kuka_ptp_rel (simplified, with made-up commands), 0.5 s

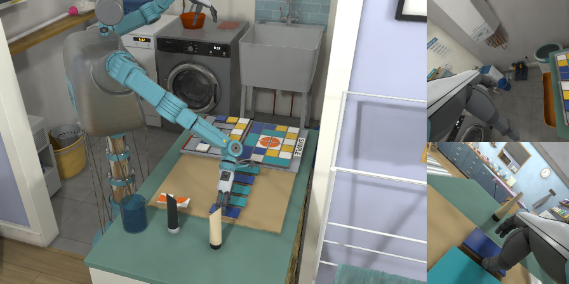R joints 58 74 -100 52 64 -76 129, 217 -762 41, -14 -14 -98, -69 -70 20, 63, tips 15 8 124, 21 85 125, 4 86 125. L joints 103 9 -55 72 55 -108 49, 538 62 497, 0 0 -100, -100 0 0, 96, tips 15 12 123, 21 -106 124, 4 -106 125. Torso joints 497. Base. Camera -360 -1849 1084, 38 77 -52, 89 -45 -1

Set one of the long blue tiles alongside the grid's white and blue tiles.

R: PTP_REL {A1 -1.10, A2 0.38, A3 0.10, A4 -1.48, A5 0.63, A6 1.66, A7 -1.23}
R: GRIP(63.0)
